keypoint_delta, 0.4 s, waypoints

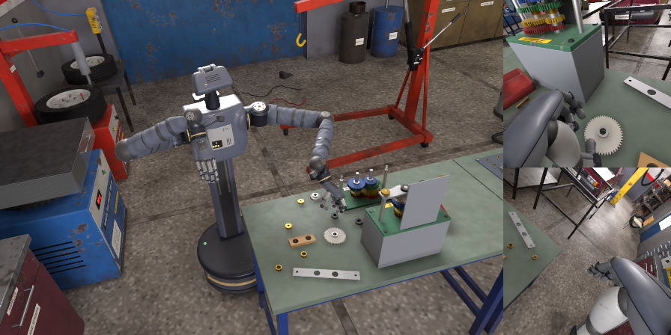R -231 819 1090, 0 100 0, 33 0 -94, 96, tips 15 -12 123, 21 106 124, 4 106 125, -13 107 122, -28 104 102. L 252 1115 1120, -20 90 -40, -88 1 47, 21, tips 17 -22 106, 17 -72 108, 6 -44 74, -10 -41 66, -22 -39 59. Base. Camera 1230, -5 60 80, 100 9 0

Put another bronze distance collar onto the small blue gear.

R500500500 L405555405493500507499500500t500500500i500500500m500500500r500500500l500499500 B500500500
